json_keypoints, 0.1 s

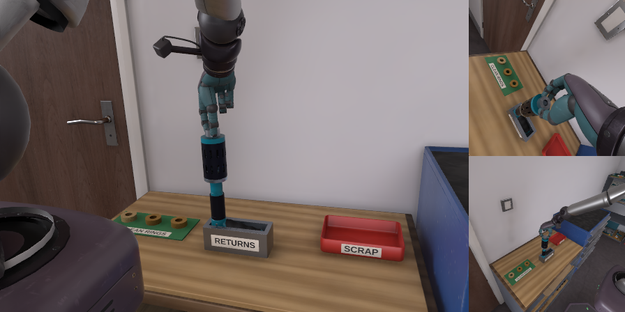R 597 12 291, -1 -2 -100, 86 51 -2, 24, tips 15 27 124, 24 66 125, 5 65 125, -10 43 56, -22 42 51. Base. Camera -117 -279 466, 90 31 -30, 31 -95 -5
{"arm": {"points": [597.4, 14.3, 411.0, 577.8, 0.7, 291.4, 615.4, 22.9, 290.7], "thumb": [15.5, 26.7, 124.0], "index": [23.6, 65.6, 125.0], "middle": [5.4, 65.2, 125.1], "ring": [-10.0, 43.1, 55.9], "little": [-21.8, 41.6, 51.2]}, "base": [0.0, 0.0, 0.000]}

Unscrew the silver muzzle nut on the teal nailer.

{"arm": {"points": [597.5, 10.0, 411.5, 591.4, -3.5, 291.5, 603.8, 23.0, 291.5], "thumb": [15.3, 42.5, 119.4], "index": [22.6, 58.7, 123.2], "middle": [5.5, 58.2, 122.9], "ring": [-10.2, 43.4, 55.7], "little": [-21.1, 40.8, 51.9]}, "base": [-0.2, 0.0, 0.000]}
